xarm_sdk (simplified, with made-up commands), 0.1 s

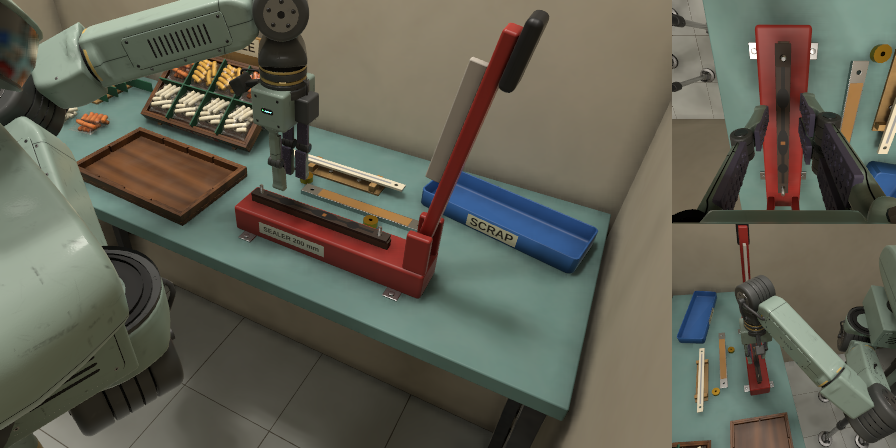R 570 137 124, 0 0 -100, 95 32 0, 31. Base. Camera 157 -396 577, 54 55 -64, 73 -68 3
arm.set_servo_cartesian([570.4, 137.0, 123.8, 180.0, -0.2, 108.4])
arm.set_gripper_position(216)
base.move(0.0, 0.0, 0.0)

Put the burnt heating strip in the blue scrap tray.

arm.set_servo_cartesian([570.7, 136.1, 117.9, 180.2, -0.2, 108.4])
